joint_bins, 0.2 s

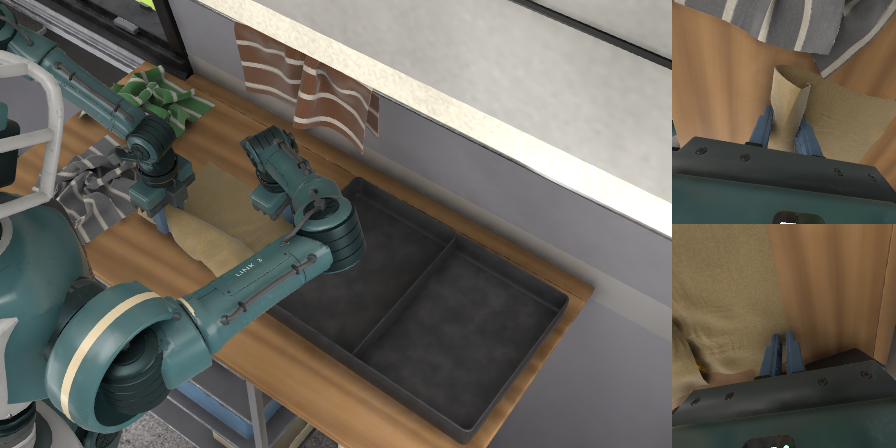R joints 92 16 -113 79 84 -63 -23, 547 -62 16, 21 0 -98, 98 -1 21, 8. L joints 99 28 -119 109 89 -64 -11, 404 100 18, 1 0 -100, 100 -1 1, 29. Torso joints 381. Base. Camera -255 -763 1290, 51 38 -78, 60 -80 0

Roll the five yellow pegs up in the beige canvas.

127 126 129 121 130 128 123 20 128 128 128 128 128 128 128 62 128 128 128 128
